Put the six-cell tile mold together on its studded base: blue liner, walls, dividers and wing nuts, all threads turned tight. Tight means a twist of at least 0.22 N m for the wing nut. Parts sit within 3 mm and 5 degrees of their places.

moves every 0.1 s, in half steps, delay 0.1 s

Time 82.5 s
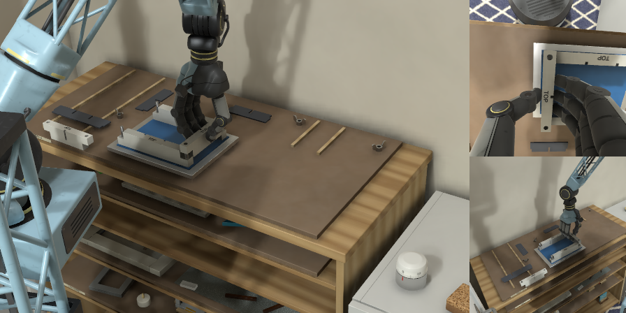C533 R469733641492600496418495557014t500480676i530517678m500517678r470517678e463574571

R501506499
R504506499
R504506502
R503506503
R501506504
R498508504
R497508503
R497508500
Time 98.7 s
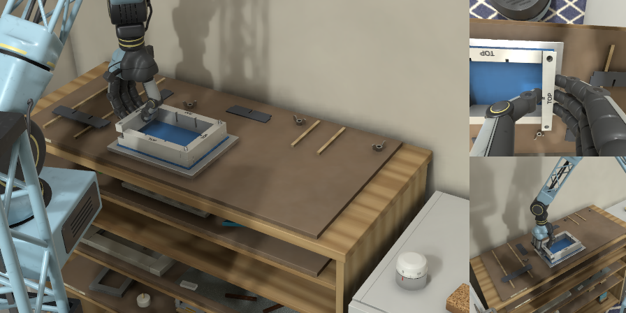C533 R429733668497600502419496558014t500480675i530517678m500518678r470518678e440575592

R502506496
R504504499
R504500502
R503500503
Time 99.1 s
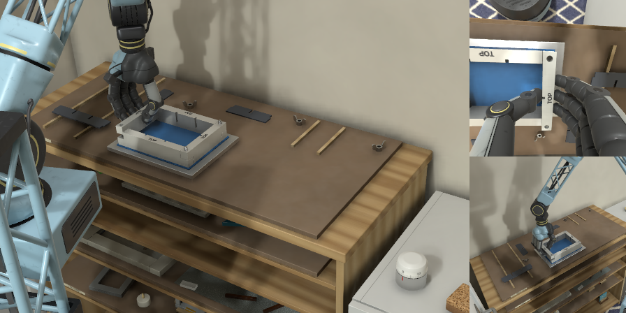C533 R429734667497600502419496558014t500480675i530517678m500518678r470518678e440575593

R500500503
R497500503
R496500501
R497500500i500490496m500491497r500490496
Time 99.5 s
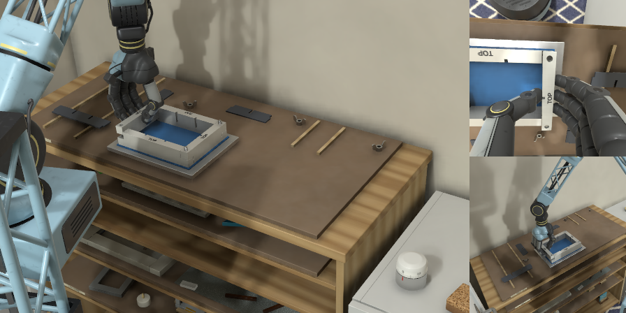C533 R429734668497600502419496558014t500480675i530517678m500518678r470518678e440576593

R500500497
hold
R501500499
R501500501
hold
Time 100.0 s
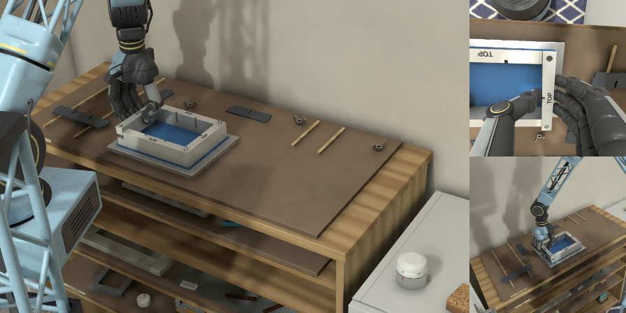C533 R429734667497600502419496558014t500480675i530517678m500518678r470518678e440576593

hold
hold
R500510500
R500520500t500513495i500492497m500493498r500493497
R500516500t500504498i500497499m500498499r500497499
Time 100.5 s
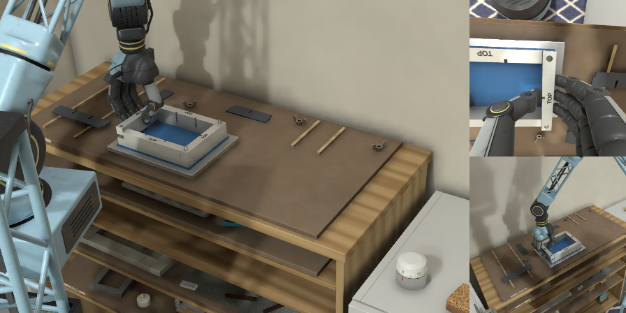C533 R429735668497600502419496558014t500480675i530517678m500518678r470518678e440576594

R500504500501500501500t500499500i500501500m500501500r500501500
hold
Ri500501500m500501500r500501500
Rt500499500i500501500m500501500r500501500
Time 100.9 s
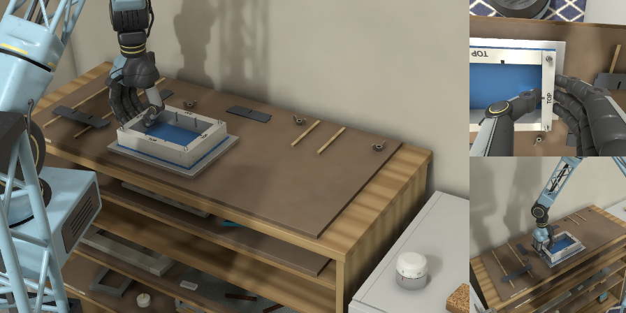C533 R429737668496600503419495558017t500478676i530518678m500519678r470520678e441577594

Rt500497500i500503500m500503500r500503500
Rt500494500i500507500m500506500r500506500
Ri500505500m500505500r500505500
Rt500497500r500503500
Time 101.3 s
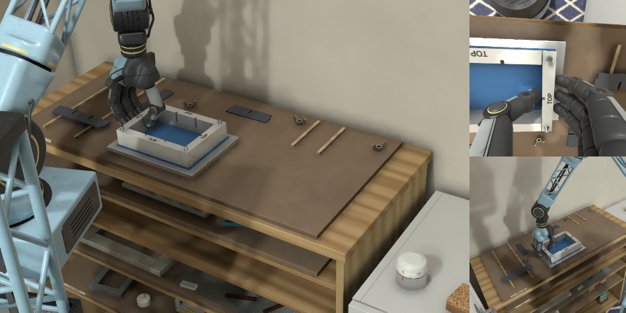C533 R429737668496600503419495558025t500475676i530523678m500523678r470524678e441577594

R500500500i500501500
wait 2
R500466500
R500434503500504500500
R500428518499518499500
